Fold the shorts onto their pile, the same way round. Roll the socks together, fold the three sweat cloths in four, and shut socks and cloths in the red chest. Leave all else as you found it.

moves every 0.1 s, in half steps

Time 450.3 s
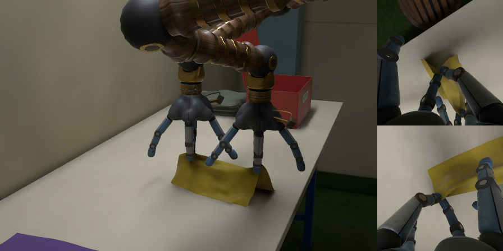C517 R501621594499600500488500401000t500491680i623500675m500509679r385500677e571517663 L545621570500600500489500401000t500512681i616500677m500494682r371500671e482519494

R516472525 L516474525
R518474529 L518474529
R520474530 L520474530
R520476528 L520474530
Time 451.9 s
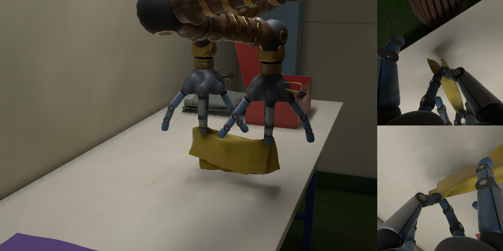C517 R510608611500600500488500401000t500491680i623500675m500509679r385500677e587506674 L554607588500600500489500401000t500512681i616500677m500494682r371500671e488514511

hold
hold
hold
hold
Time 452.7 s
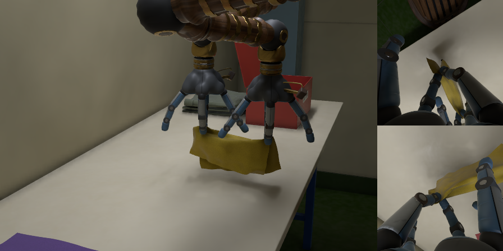C517 R510608611500600500488500401000t500491680i623500675m500509679r385500677e587506674 L554607588500600500489500401000t500512681i616500677m500494682r371500671e488514511

R497510488e486502495 L497510490
R492520479 L492522479
R490524477 L490524475
R490524477 L488522477e493506481
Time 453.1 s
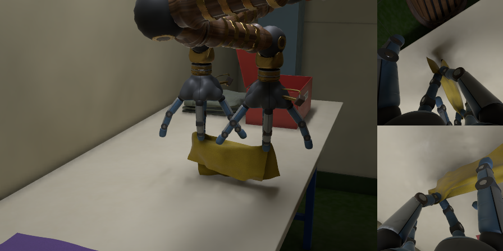C517 R508612608500600500488500401000t500490680i623500675m500509679r385500677e584508672 L552612584500600500489500401000t500512681i616500677m500494682r371500671e487516508

R486520471502500500500m500467477 L488522471502502500500e488504473
R483516465506500500500 L485518463506502500500e481506456
R481516458508500501500 L481514458506500498500
R481514458508500501500 L479514458506498498500
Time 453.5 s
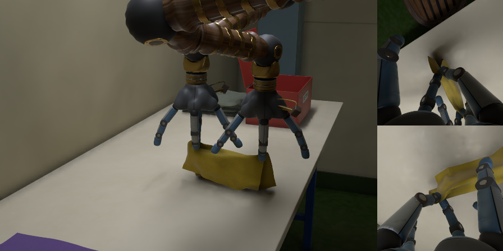C517 R504616600500600504488504401000t500490680i623500675m500509679r385500677e575511667 L548616577501600504488504401000t500512681i616500677m500494682r371500671e483518500

R481514458506500498500 L481516458506500498500
R481514460506500498500 L481516460506500498500
R481514460508500501500 L483514463506500500500e484502449
R481516460508500501500 L483516461506500500500e486502447
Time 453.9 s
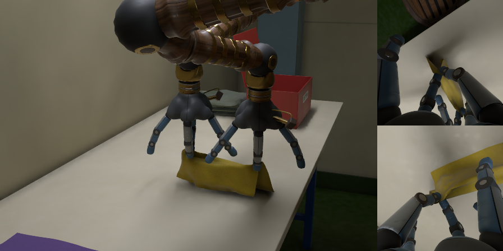C517 R500620592501600509488509401000t500490680i623500675m500509679r385500677e565514660 L544620568501600509488509401000t500511681i616500677m500494682r371500671e480520487

R483520463510500499500 L483520463510500499500e489508439
R485522465514500499500 L483524465514500499500
R485524465516500499500 L485526465514500499500
R487524467516500499500 L485526467514500497500
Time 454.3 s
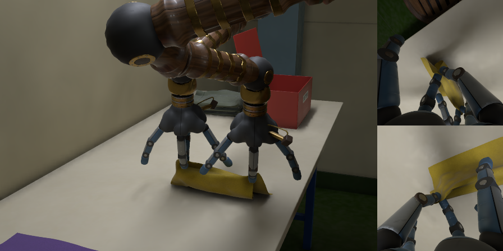C517 R496626585503598519488519403000t500490680i623500675m500509679r385500677e554517650 L540625561502598519488519403000t500511681i616500677m500494682r371500671e478523473

R487526467516500499500 L485524467516500497500
R485524467516500499500e451512440 L487524467516500499500
R487524467514500499500e453512438 L487526467514500499500
R487524467514500499500 L485526467514500499500
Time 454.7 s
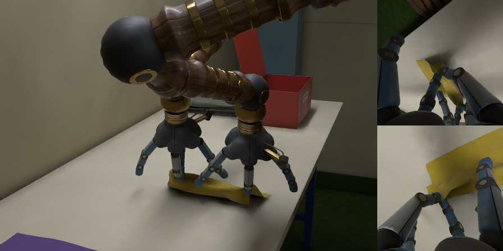C517 R492631578504595530488530405000t500490680i623500675m500508679r385500677e544520637 L537631555503595530489530405000t500511681i616500677m500494682r371500671e478527456

R486526469516498499500 L485526467516500499500
R486526469516498499500 L486526469516500497500
R484524469514500499500 L486524469514500497500
R486522471514500499500 L486522471514500499500e515506435
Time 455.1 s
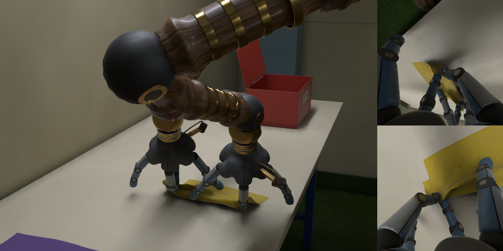C517 R489637572505591541489541410000t500490680i623500675m500508679r385500677e536524623 L533637548505591541489541410000t500511681i616500677m500494682r371500671e482531439

R493514481 L491514481
hold
R502498502500500502500
L504500504500498500500
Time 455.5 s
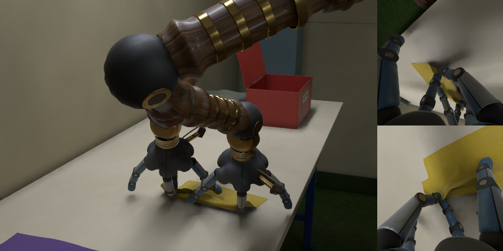C517 R488638570505590544489544411000t500490680i623500675m500508679r385500677e534526618 L532638547505590543489544411000t500511681i616500677m500494682r371500671e483531434

hold
L502498498500500500500
L502498498
hold
